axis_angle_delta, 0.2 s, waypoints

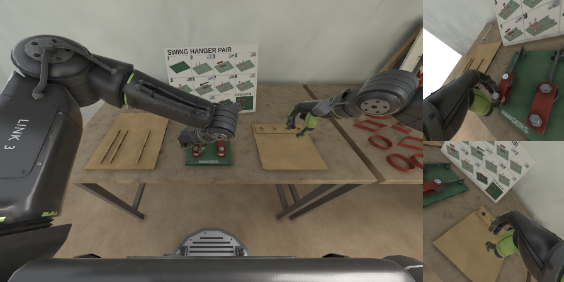R 435 -288 119, 0 -1 -100, 97 25 -1, 24, tips 15 27 124, 24 66 125, 6 66 125, -10 40 66, -21 39 59. L 413 55 54, 2 4 -100, -60 -80 -4, 23, tips 15 -28 124, 24 -66 125, 6 -66 125, -10 -40 66, -21 -39 60. Base. Head 0 50. Camera 99 -2 463, 64 0 -77, 0 -100 0

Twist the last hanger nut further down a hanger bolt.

right position: 0.0 0.0 0.0; gripper: 2.4; thumb: 0.0 0.0 0.0; index: 0.0 0.0 0.0; middle: 0.1 0.0 0.0; ring: 0.0 0.0 0.0; little: 0.0 0.0 -0.1
left position: 0.0 0.0 -0.1; gripper: 1.4; thumb: 0.0 -0.4 0.0; index: 0.0 0.5 0.0; middle: 0.0 0.5 0.0; ring: 0.0 0.0 0.0; little: 0.1 0.0 -0.1
base: 0.0 0.0 0.0
